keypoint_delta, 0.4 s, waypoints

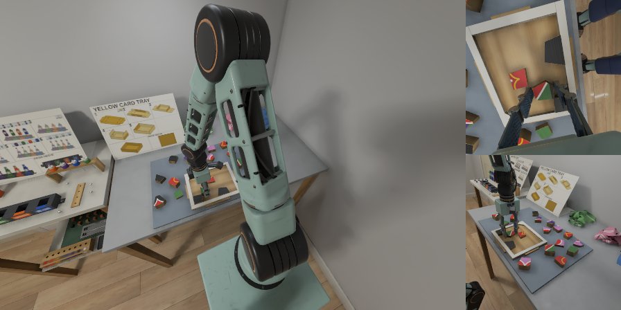R -133 665 372, 0 100 0, 40 0 -92, 54. Base. Camera 704, 0 75 66, 100 0 0

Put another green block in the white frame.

R498489499501499501501499501
